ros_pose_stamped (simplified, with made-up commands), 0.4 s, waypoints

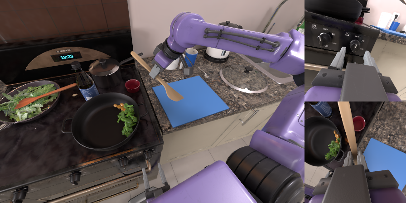R 498 -230 1118, 40 25 -88, 50 -87 -2, 16. L 238 -91 848, 99 -17 0, -17 -98 4, 56. Base. Head -26 50. Camera 119 -34 1446, 58 -28 -77, -44 -90 0
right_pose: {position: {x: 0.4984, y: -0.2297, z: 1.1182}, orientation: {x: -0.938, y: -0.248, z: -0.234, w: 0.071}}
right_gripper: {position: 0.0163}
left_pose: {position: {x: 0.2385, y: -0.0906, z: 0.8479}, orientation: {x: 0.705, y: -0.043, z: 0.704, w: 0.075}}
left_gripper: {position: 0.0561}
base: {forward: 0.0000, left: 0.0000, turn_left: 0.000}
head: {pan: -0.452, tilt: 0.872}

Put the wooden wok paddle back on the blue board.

right_pose: {position: {x: 0.4919, y: -0.3972, z: 1.0545}, orientation: {x: -0.992, y: -0.078, z: -0.093, w: 0.029}}
right_gripper: {position: 0.0001}
left_pose: {position: {x: 0.2384, y: -0.0904, z: 0.8479}, orientation: {x: 0.705, y: -0.043, z: 0.704, w: 0.075}}
base: {forward: 0.0001, left: 0.0000, turn_left: 0.000}
head: {pan: -0.451, tilt: 0.871}
